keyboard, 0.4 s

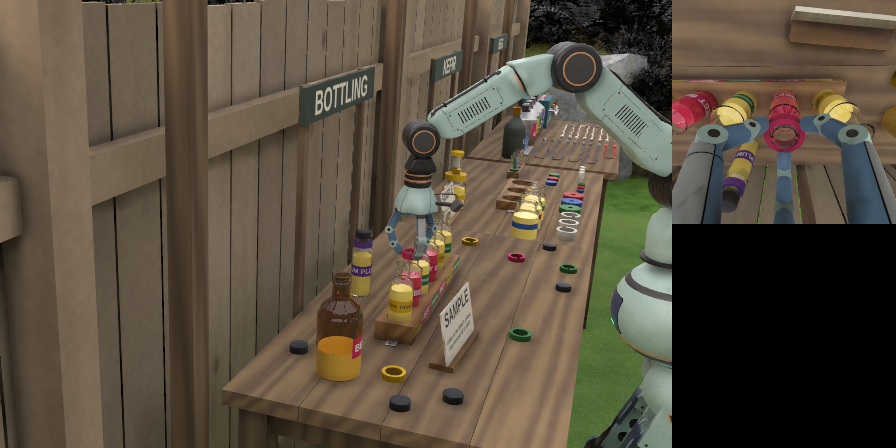R 196 573 1677, 0 100 0, -76 0 -64, 41, tips 0 -28 146, 25 14 146, -25 14 146. Base. Camera 743, 1 30 96, 100 -4 0

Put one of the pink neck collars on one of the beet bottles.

> f11 x15
